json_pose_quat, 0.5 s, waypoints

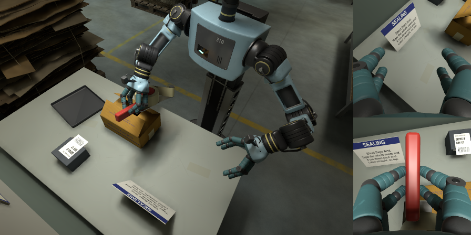R 538 -52 331, 61 16 -77, 13 -99 -10, 15, tips 19 -14 130, 19 17 130, -19 16 131, -19 -16 130. L 444 344 329, 56 -50 -66, -65 -76 2, 89, tips 19 54 133, 19 -51 133, -19 -53 133, -19 53 134. Base. Camera 779 401 914, -46 -40 -79, -70 72 4
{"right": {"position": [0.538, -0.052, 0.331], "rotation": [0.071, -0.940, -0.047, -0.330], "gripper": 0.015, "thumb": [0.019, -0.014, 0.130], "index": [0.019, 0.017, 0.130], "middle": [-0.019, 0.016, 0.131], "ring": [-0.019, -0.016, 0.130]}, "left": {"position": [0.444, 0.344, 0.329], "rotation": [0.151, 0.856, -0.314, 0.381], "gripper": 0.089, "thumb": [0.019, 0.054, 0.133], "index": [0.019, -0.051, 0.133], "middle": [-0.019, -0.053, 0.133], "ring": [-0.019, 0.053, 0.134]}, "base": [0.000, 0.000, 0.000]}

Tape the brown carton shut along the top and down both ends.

{"right": {"position": [0.574, -0.192, 0.391], "rotation": [0.211, -0.828, 0.060, -0.516], "gripper": 0.001, "thumb": [0.019, 0.012, 0.117], "index": [0.019, -0.023, 0.102], "middle": [-0.019, -0.026, 0.100], "ring": [-0.019, 0.024, 0.103]}, "left": {"position": [0.457, 0.190, 0.303], "rotation": [0.207, 0.816, -0.418, 0.342], "gripper": 0.103, "thumb": [0.019, 0.060, 0.132], "index": [0.019, -0.060, 0.131], "middle": [-0.019, -0.060, 0.131], "ring": [-0.019, 0.060, 0.132]}, "base": [0.000, 0.000, -0.001]}
